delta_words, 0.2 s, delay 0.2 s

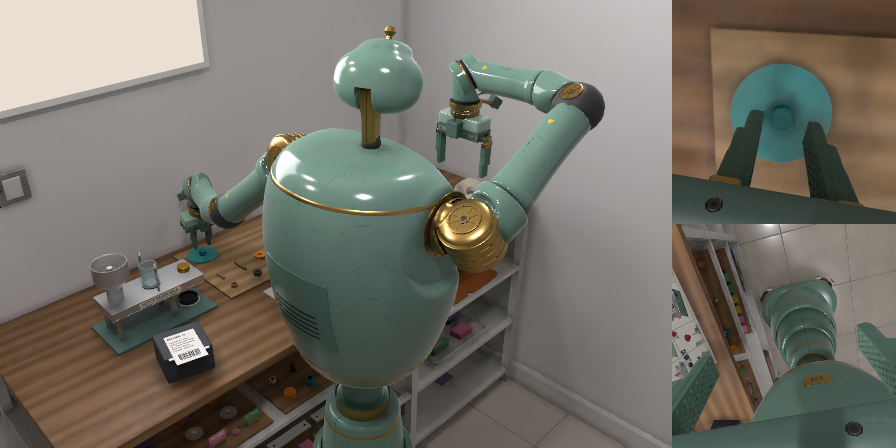R 269 636 1418, 0 100 0, 67 0 -74, 110. L -445 1051 1801, -10 98 16, 84 0 54, 33. Base. Camera 1113, -1 48 87, 100 3 0

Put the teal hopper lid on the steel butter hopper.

R right 0 L down 24 B500500500
